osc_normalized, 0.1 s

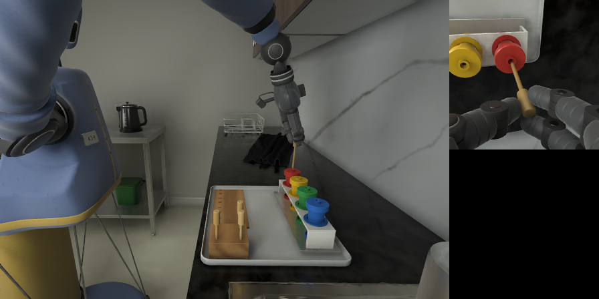R 808 -174 1075, 37 19 -91, 13 96 25, 1, tips 0 -13 177, 15 13 179, -15 8 177. Base. Camera 525 -839 1219, 9 96 -26, 100 -9 1

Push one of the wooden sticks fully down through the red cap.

[0.000, -0.003, -0.013, 0.000, 0.000, 0.000, 0.99, 0.000, 0.000, 0.000, 0.000, 0.000, 0.000, 0.000, 0.000, 0.000, 0.000, 0.000, 0.000]
